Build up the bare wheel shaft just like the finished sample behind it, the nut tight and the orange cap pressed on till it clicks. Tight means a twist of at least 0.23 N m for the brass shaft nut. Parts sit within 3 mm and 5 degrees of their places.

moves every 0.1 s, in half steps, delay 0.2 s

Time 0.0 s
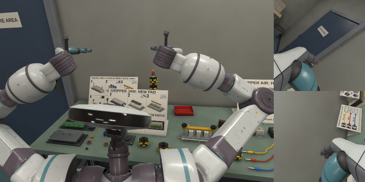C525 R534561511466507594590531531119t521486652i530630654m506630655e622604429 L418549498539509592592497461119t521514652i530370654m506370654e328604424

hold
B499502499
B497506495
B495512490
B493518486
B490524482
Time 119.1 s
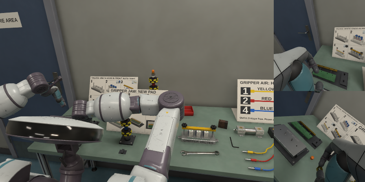C525 R419665485500600500491500600002t524541633i527573635m509554582e536605438 L379630506531594517547500412015t524467633i526417636m509446593e283620417

R573420524498480500500m500501498
R576424525498482500500
R576428527498482500500m500502498
R578428527500482500500
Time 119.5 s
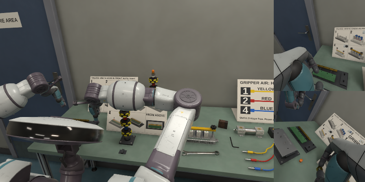C525 R434647490500600500476500597002t524541633i527573635m509555580e551601429 L379630506531594517547500412015t524467633i526417636m509446593e283621417

R580430526500482500500e552492459
R582432526500480500500
R586442527498480500500
R592456532498480500500
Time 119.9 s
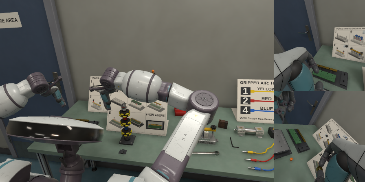C525 R452632496500600501462500593003t524541633i527573635m509556578e563600420 L379630506531594517547500412015t524467633i526417636m509446593e283620417

R594478533500482500500
R591498530500484500500
R569512523500488500500e528520479
R542516515500494500500e519514485
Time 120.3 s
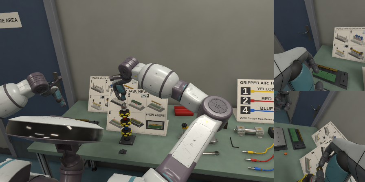C525 R472626503500600500450500586003t524541633i527573635m509556578e572606413 L379630506531594517547500412015t524467633i526417636m509446593e283620417

R518512506500498498500
hold
hold
hold
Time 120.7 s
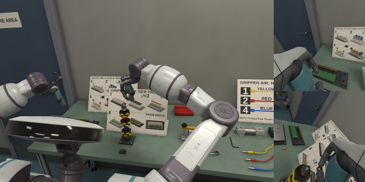C525 R478628505500600500447500585003t524541633i527573635m509556578e574608411 L379630506531594517547500412015t524467633i526417636m509446593e283620417

R479506480503500503500
R461510464506500507500
R469512472
R488510493502500501500
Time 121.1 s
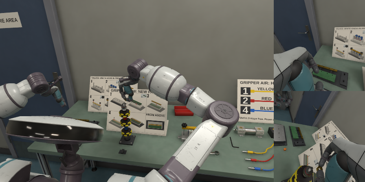C525 R474630501498600502447497585003t524541633i527573635m509556578e575609410 L379630506531594517547500412015t524467633i526417636m509446593e283620417

R497512507
R500512508
R499510504
R500506500
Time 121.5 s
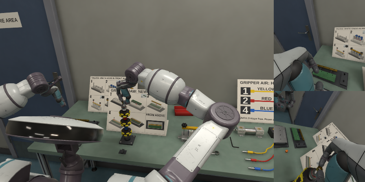C525 R472632501497600503447496585003t524541633i527573635m509556578e576610411 L379630506531594517547500412015t524467633i526417636m509446593e283620417

R500510500
R500512500
R500512500
R500510500
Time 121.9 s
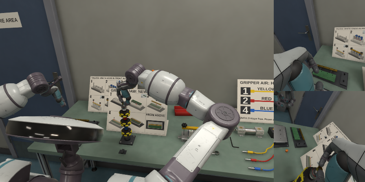C525 R472634501497600503447496585003t524541633i527572635m509556578e576611411 L379630506531594517547500412015t524467633i526417636m509446593e283620417

R500506500t502505498
hold
hold
R501504498500534500500t502508497i501491496m500500501
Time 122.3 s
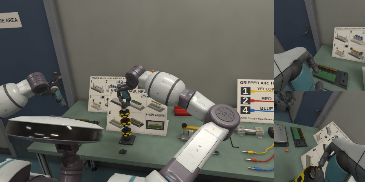C525 R472635501497600503447496585003t524541633i527572635m509556578e576612411 L379630506531594517547500412015t524467633i526417636m509446593e283620417

R501504496500570500500t502510497i502490495
R501504494500586500500e473460515
R501504494500590500500i502489495
R499506494500594498500m500500499
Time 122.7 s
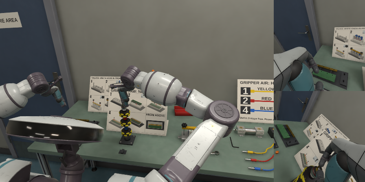C525 R473635500498600504486496599003t524541633i527573635m509556579e573606411 L379630506531594517547500412015t524467633i526417636m509446593e283620417

R496506493500598498500
R496504493500600498500e413446549
R494506493499600496500e402424539
R494506493499598496500e390390520
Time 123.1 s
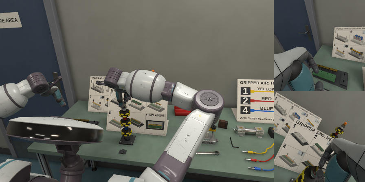C525 R473635499499600504556497583003t525541633i527573636m509556578e559595420 L379630506531594517547500412015t524467633i526417636m509446593e283620417

R492506494499598496500e381386510
R492504494499600496500e377404509
R493504496497600497500e384436515
R493504496498600499500e388448512
